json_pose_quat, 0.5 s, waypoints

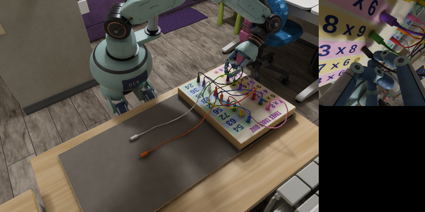R 384 290 84, 1 -74 -67, 0 -67 74, 19, tips 0 29 102, 10 6 146, -10 6 147. Base. Camera 948 -386 780, -61 34 -72, 54 84 -7
{"arm": {"position": [0.384, 0.290, 0.084], "rotation": [0.405, 0.914, 0.001, 0.005], "gripper": 0.019, "thumb": [0.000, 0.029, 0.102], "index": [0.010, 0.006, 0.146], "middle": [-0.010, 0.006, 0.147]}, "base": [0.000, 0.000, 0.000]}

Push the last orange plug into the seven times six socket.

{"arm": {"position": [0.388, 0.285, 0.163], "rotation": [0.404, 0.912, 0.063, -0.023], "thumb": [0.000, 0.028, 0.102], "middle": [-0.010, 0.006, 0.146]}}
